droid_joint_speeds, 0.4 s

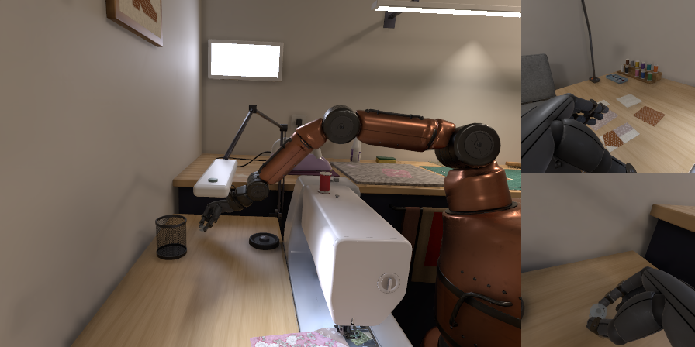R joints 49 60 -20 63 -14 -10 75, 439 -752 792, 63 -8 -77, -14 -99 -2, 7, tips 13 24 105, 13 51 105, 5 37 60, -9 34 53. L joints -3 35 5 132 8 -46 29, 516 54 954, 41 -61 -68, -87 -48 -9, 81, tips 13 10 103, 18 -89 104, 3 -89 105, -11 -90 102. Torso joints 98. Camera 972 -2 1171, -70 -68 -22, -70 71 4

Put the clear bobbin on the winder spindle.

[-0.17, -0.68, -0.03, 0.98, 0.23, -0.58, -0.03, 1.00, 0.000, 0.004, -0.001, -0.001, -0.004, 0.001, 0.000, 0.000, -0.008, 0.000, 0.000, -0.004, 0.00, 0.00, 0.00, 0.00, 0.00, 0.00, 0.00, 0.00, 0.000, 0.000, 0.000, 0.000, 0.000, 0.000, 0.000, 0.000, 0.000, 0.000, 0.000, 0.000, 0.000]
